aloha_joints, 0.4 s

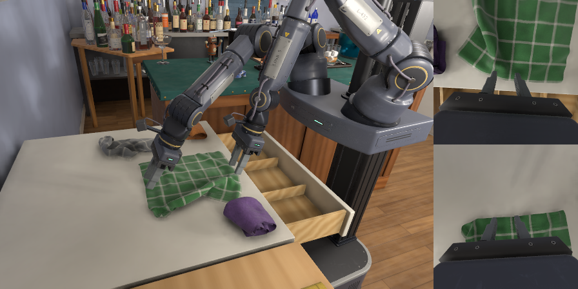R joints -22 92 -14 33 -27 39 44, 731 29 820, 47 -4 -88, -9 -100 0, 38. L joints -39 66 -27 108 -35 0 56, 470 52 820, 31 -3 -95, -8 -100 0, 38. Torso joints 585. Base. Camera 837 680 1301, -37 -79 -49, -91 41 4
[-0.672, 1.156, -0.466, 1.888, -0.615, -0.002, 0.979, 0.35, -0.385, 1.614, -0.238, 0.581, -0.479, 0.677, 0.768, 0.34, 0.585, 0.000, 0.000, 0.000]

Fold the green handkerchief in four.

[-0.684, 1.199, -0.479, 1.878, -0.600, -0.030, 0.988, 0.35, -0.367, 1.648, -0.235, 0.537, -0.478, 0.681, 0.754, 0.34, 0.585, 0.000, 0.000, 0.000]
